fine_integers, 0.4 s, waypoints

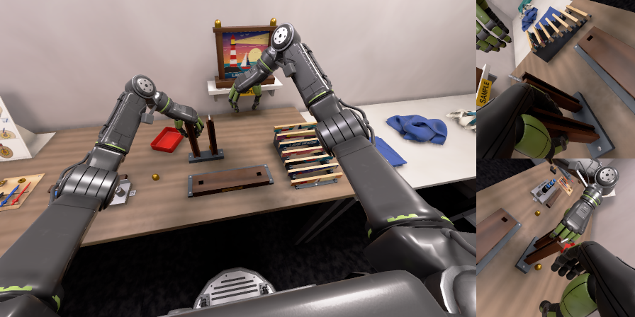R 620 -120 248, 14 0 -99, -3 100 0, 48, tips 15 16 124, 21 78 125, 4 78 125, -12 79 122, -28 81 110. L 621 94 148, 14 0 -99, -3 100 0, 24, tips 15 -27 124, 21 -66 125, 4 -67 125, -12 -61 122, -28 -64 110. Base. Camera 104 -12 553, 66 -10 -74, -15 -99 0
61953,-12030,24839,-416,29994,-40,4764,1461,1565,12388,2096,7832,12547,409,7825,12513,-1240,7897,12174,-2762,8115,10961,62070,9381,14754,-462,29988,9,2380,1530,-2743,12362,2111,-6586,12532,374,-6660,12507,-1235,-6090,12166,-2777,-6363,10960,0,0,0

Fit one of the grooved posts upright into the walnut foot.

61932,-12037,24856,-417,29990,-38,4772,1455,1563,12384,2097,7858,12556,404,7879,12487,-1245,7935,12169,-2748,8126,10955,62098,9318,17791,-461,29975,-3,868,1617,-3973,12058,2106,-5785,12337,386,-6163,12401,-1237,-6154,12168,-2775,-6311,10961,-1,0,-1
